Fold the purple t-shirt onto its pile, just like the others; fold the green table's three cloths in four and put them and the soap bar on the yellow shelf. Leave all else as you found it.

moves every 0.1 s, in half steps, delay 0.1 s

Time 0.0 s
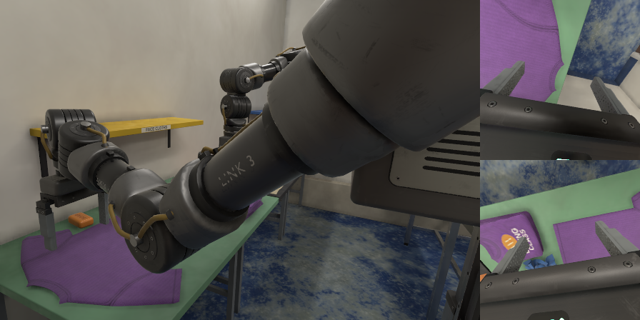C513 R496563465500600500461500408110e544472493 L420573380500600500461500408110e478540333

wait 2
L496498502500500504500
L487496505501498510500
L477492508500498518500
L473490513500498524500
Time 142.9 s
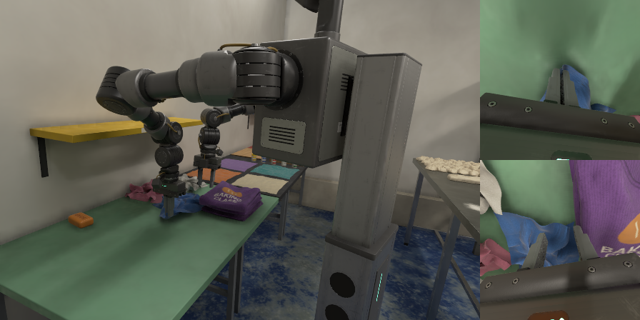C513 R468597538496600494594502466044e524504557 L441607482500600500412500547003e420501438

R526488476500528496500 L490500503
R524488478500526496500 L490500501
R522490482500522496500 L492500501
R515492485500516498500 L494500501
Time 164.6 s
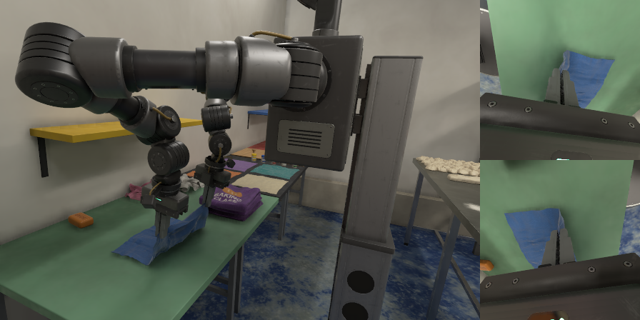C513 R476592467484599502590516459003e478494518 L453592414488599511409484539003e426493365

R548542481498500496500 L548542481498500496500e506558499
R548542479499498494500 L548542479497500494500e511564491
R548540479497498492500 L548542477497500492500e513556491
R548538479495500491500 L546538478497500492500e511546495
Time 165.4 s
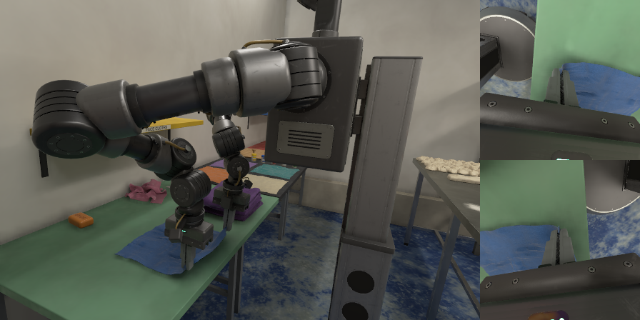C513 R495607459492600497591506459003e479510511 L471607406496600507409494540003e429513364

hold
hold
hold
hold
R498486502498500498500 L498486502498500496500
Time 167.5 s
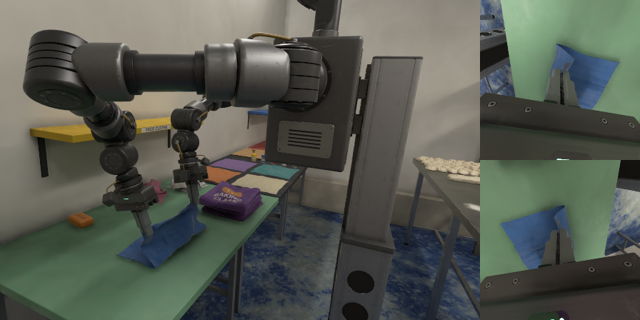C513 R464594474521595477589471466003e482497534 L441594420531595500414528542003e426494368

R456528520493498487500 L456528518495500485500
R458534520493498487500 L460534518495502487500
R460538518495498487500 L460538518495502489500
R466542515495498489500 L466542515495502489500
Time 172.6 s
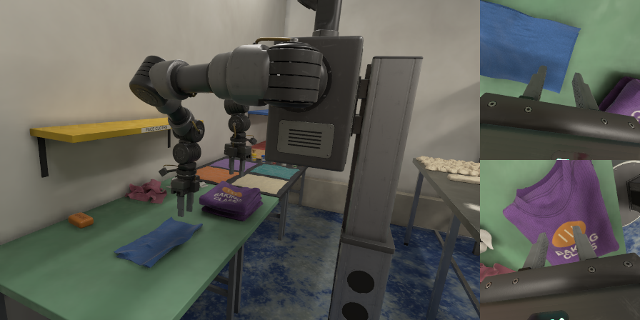C513 R500582534499600500579500439042e523484582 L456603478499600496539504592044e443494436

hold
hold
L498516500498500502504e500526496
L496534498e501550494
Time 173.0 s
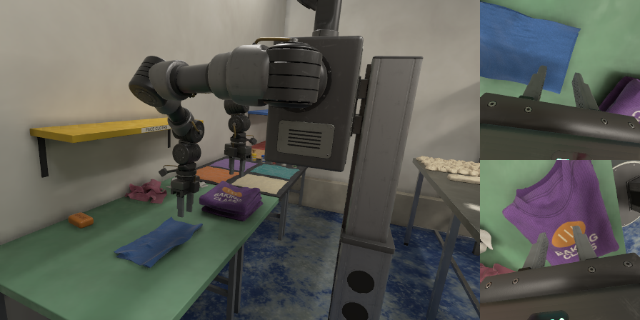C513 R500582533500600500579500439042e523484582 L456604478499600497539503592044e443494435

L494544495496500502500e504560496
L492540495496500502500e506554497
L498530498e505542494
L500520498e503530494
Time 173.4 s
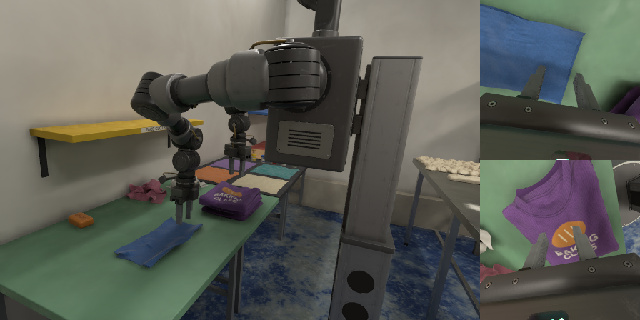C513 R500582533500600500579500439042e523484582 L455611477498600494539506592048e444505435

L500514498e501522494
L500510500e501518494
hold
hold
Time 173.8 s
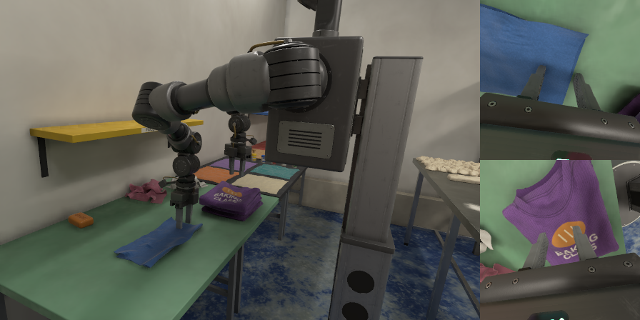C513 R500582533500600500579500439042e523484582 L455614477498600494539506592047e444510433

hold
L498504500498500502494
L498504500496500502500
hold
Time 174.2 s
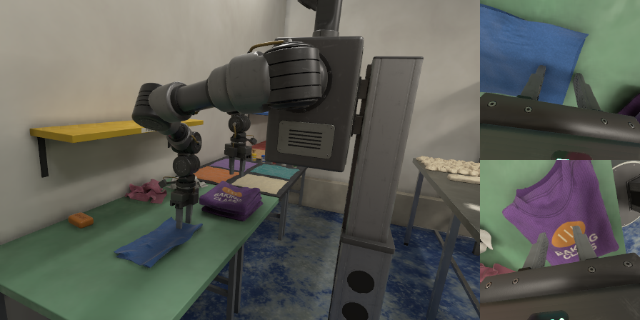C513 R500582533500600500579500439042e523484582 L455614477497600494539507592047e444510433

hold
hold
hold
hold
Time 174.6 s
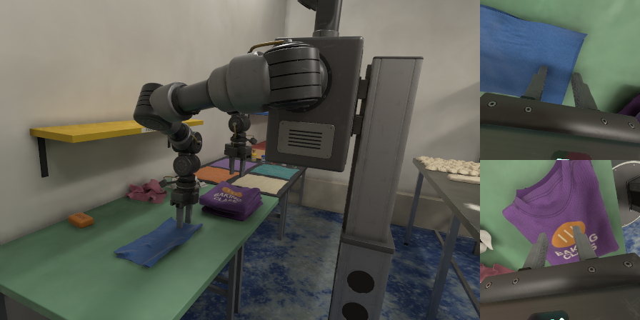C513 R500582533500600500579500439042e523484582 L455614477497600493539507592042e445510434

hold
L498506496496498502492
hold
L498506498496500502500
L497504494496500502500
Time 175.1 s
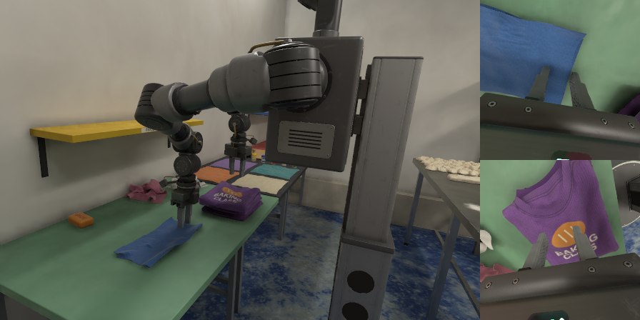C513 R500582534500600500579500439042e523484582 L455614478497600493539508592034e445510434

hold
hold
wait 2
L497506494494500503488
L497506494489500505500
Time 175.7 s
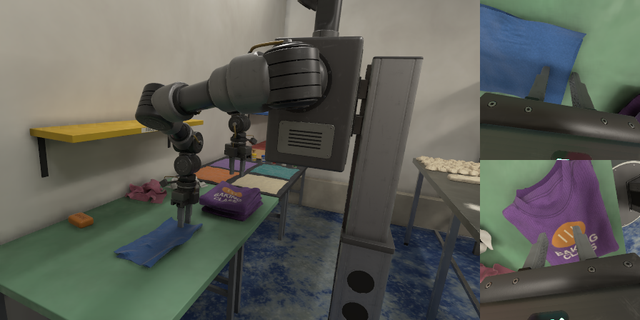C513 R500582534500600500579500439042e523484582 L455614478497600492539508592034e445510435

hold
L497506494
hold
hold
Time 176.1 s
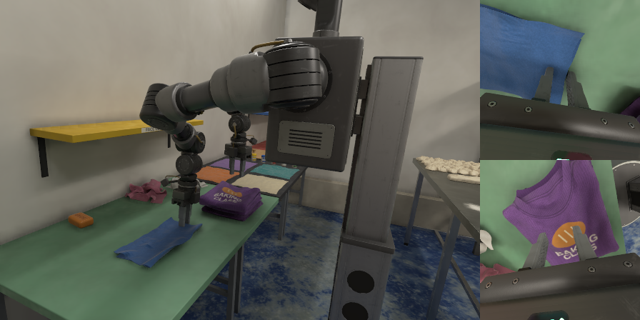C513 R500582534500600500579500439042e523484582 L455614478495599489539512591023e447510437

hold
hold
L497506494504498498500
L497504494513498495500
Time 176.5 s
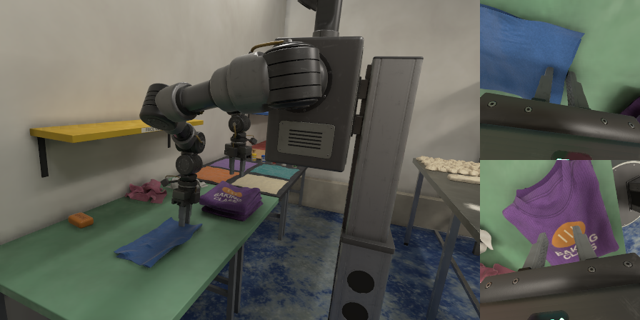C513 R500582534500600500579500439042e523484582 L455614478495599489539512591023e447510437

L497504494515500493500
L498502496513500493500
hold
hold
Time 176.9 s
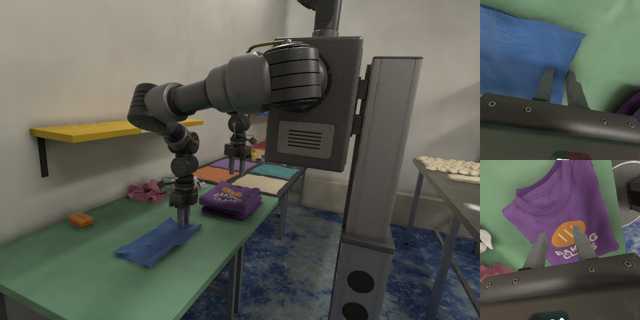C513 R500582533500600500579500439042e523484582 L455614477499600499538501592022e442510430

hold
hold
L500494496
L499486494498500502500
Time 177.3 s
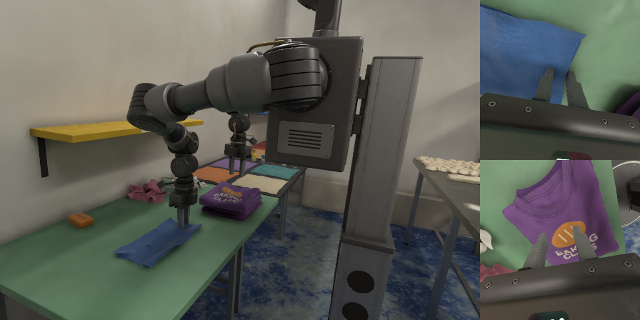C513 R500582533500600500579500439042e523484582 L455614477499600499538502592022e442510430

L497484492496500502500
L497488492496500502500
L497494494
L498498496
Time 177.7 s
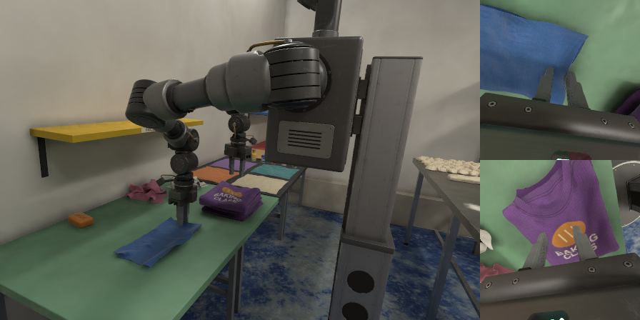C513 R500582534500600500579500439042e523484582 L454611475498600496538504592022e441508430

hold
hold
hold
L500500500500500500526
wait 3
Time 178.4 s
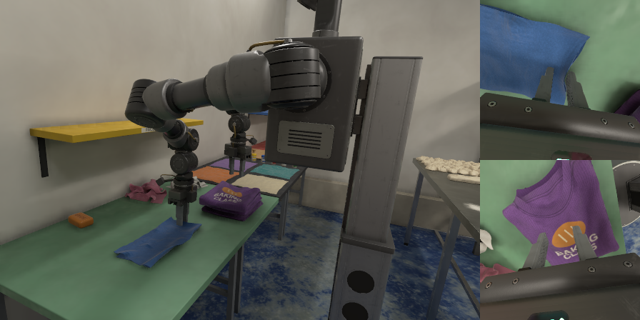C513 R500582533500600500579500439042e523484582 L454611475498600496538504592022e441508429

hold
hold
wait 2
L502504500
L502508502
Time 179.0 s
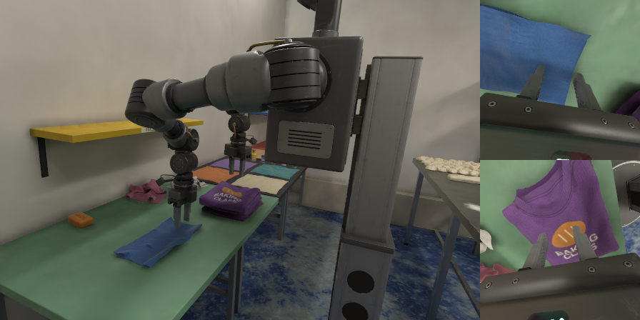C513 R500582533500600500579500439042e523484582 L454611475498600496538504592048e441508429

L500512500
L500512500
L500512500
L500510500
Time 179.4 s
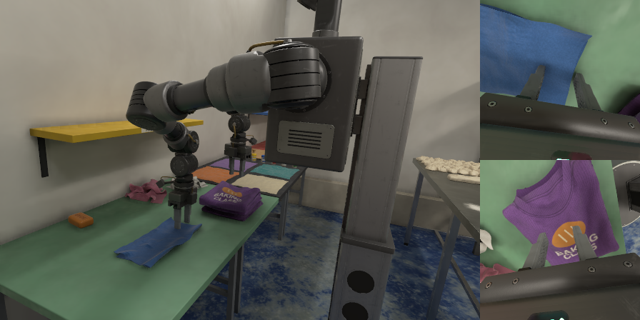C513 R500582533500600500579500439042e523484582 L454614475498600496538504592048e442509430

hold
hold
L500504498500500500492
hold
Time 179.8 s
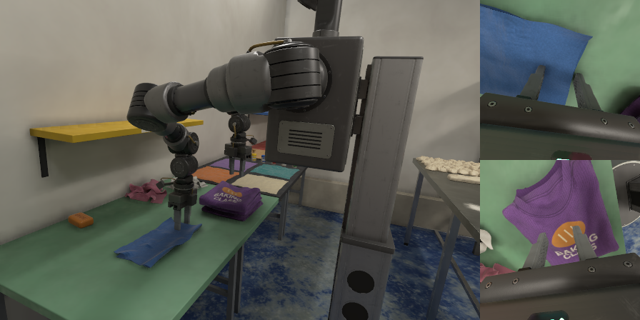C513 R500582533500600500579500439042e523484582 L454614475498600496538504592048e442510430

hold
hold
hold
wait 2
L500504498498502500490
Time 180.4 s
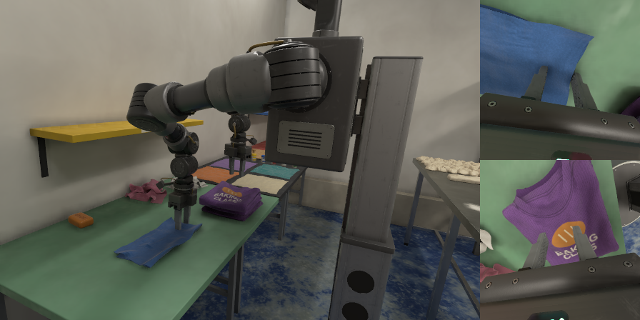C513 R500582533500600500579500439042e523484582 L454614475498600496538504592041e442510430

L500504498496502502500
hold
hold
hold
